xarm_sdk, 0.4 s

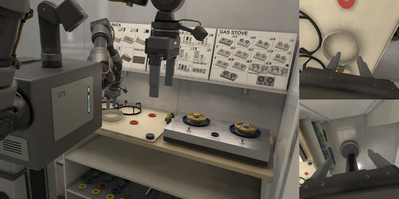R 450 -76 479, 0 0 -100, 0 -100 0, 110. L -106 688 96, -13 2 -99, -18 -98 0, 51. Base. Camera 620 -650 631, -32 90 -30, 94 35 5
right.set_servo_cartesian([450.3, -76.4, 478.7, -180.0, 0.0, 0.0])
right.set_gripper_position(850)
left.set_servo_cartesian([-106.4, 687.5, 95.7, 179.8, 7.5, -10.2])
left.set_gripper_position(392)
base.move(0.0, 0.0, 0.0)

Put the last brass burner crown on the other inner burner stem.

right.set_servo_cartesian([450.1, -76.2, 479.0, -180.0, 0.0, 0.0])
left.set_servo_cartesian([-211.4, 717.1, 79.7, 180.3, 9.4, -8.9])
base.move(0.1, 0.0, 0.0)
